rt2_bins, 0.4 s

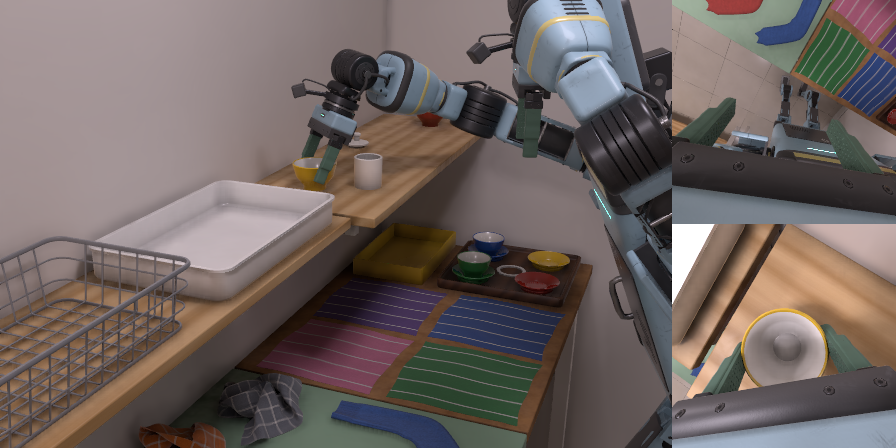R 684 -76 406, 37 21 -91, 48 -88 -1, 85. L 314 189 542, 0 0 -100, 0 -100 0, 110. Base. Camera 451 1475 842, 11 -94 -33, -99 -12 0

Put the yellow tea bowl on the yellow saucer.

0 143 81 128 129 128 105 75 128 128 128 128 128 128 0 128 128 128
